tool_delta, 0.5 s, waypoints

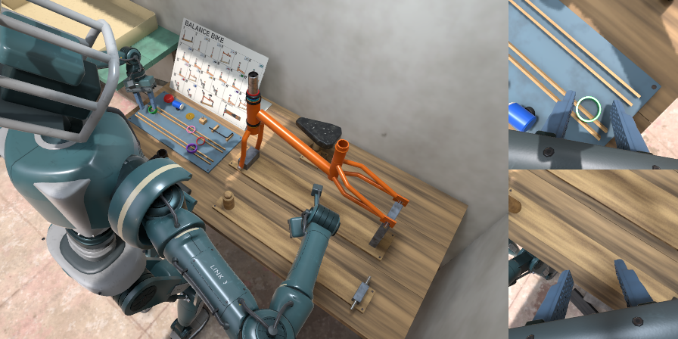R 140 907 437, -5 93 36, 99 0 14, 54. L -426 1050 1046, 14 95 -29, -97 19 16, 45. Base. Camera 1106, 0 82 57, 100 0 0

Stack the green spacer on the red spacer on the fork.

R500500500 L485496521501499500500 B500500500
